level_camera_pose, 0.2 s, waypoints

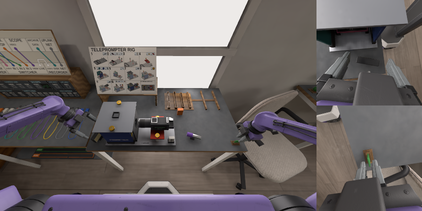R 490 660 274, 0 100 0, 1 0 100, 18. L -383 602 307, 52 84 -15, -27 -1 -96, 94. Base. Head 0 52. Camera 1530, 0 78 62, 100 0 0
R623665318500600500501500600018 L404651327552584485473499404094 B500500500 E500500

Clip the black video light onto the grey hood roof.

L404658327551585486473500404094
